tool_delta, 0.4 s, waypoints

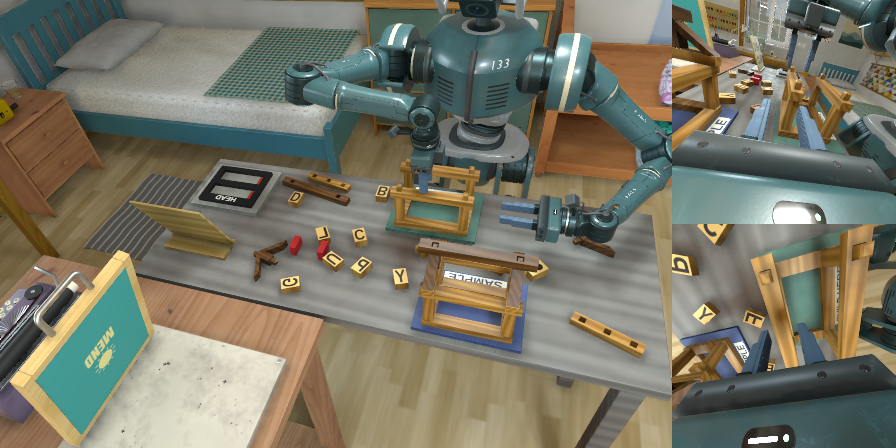R 130 832 953, 2 100 0, 33 0 94, 38. L 310 869 858, -94 0 33, 33 0 94, 37. Base. Camera 1001, -8 70 70, 99 12 0

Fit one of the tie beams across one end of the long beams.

R584520487501492507500 L500500500 B500500500
